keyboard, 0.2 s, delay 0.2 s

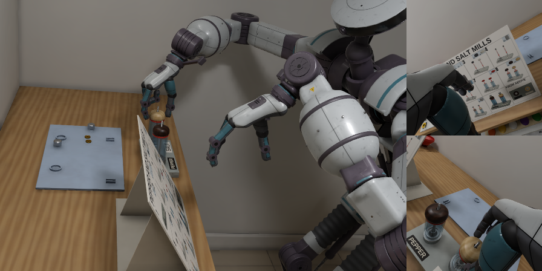R -66 664 1582, 7 99 -11, -85 0 -52, 38, tips 22 18 153, 22 97 154, 9 56 80. L 164 557 1125, 0 100 0, 95 0 31, 119, tips 22 14 152, 30 -130 154, 6 -130 154. Base. Camera 809, 6 42 91, 99 -13 0

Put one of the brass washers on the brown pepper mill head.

R> r17 z2 thumb 0 1 0 middle 0 -1 4
